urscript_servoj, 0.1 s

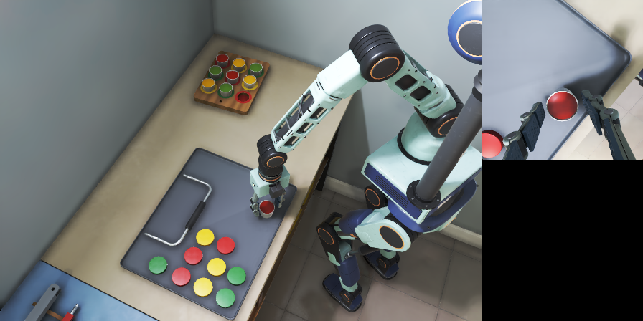R joints -67 39 -1 110 2 31 78, 216 422 830, 0 0 -100, -24 -97 0, 62. Torso joints 359. Base. Camera -281 912 2072, 45 -35 -82, -62 -79 0
servoj([-1.1759, 0.6762, -0.0249, 1.9246, 0.0321, 0.5436, 1.3683])
rq_move(141)
set_torso([0.359])
set_base([0.000, 0.000, 0.0000])

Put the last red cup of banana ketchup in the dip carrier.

rq_move(174)
